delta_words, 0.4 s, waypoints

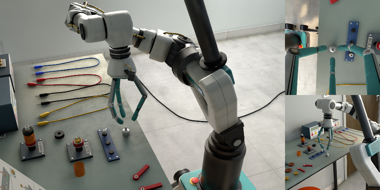R -49 694 867, 6 99 -16, -99 8 10, 33, tips 0 -23 200, 20 11 200, -19 11 199. Camera 766, 0 57 82, 100 0 0

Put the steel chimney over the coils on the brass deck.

R down 16 tipaway 8 ccw 12 tipleft 5 open 1t500500500i500500500m500500500
